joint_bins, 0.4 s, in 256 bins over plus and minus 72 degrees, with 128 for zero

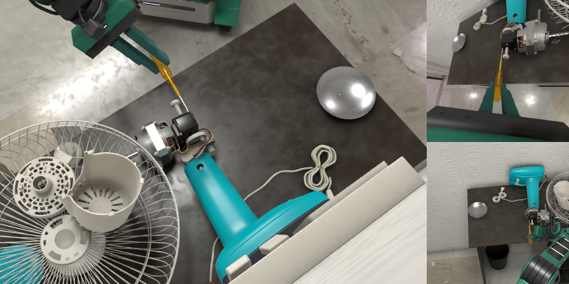R joints 3 47 8 80 -43 42 2, 948 175 56, 1 59 -81, 53 -69 -49, 17. Camera 1404 371 901, -34 -6 -94, -17 98 0

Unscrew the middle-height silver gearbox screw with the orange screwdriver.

89 109 103 153 176 104 99 0
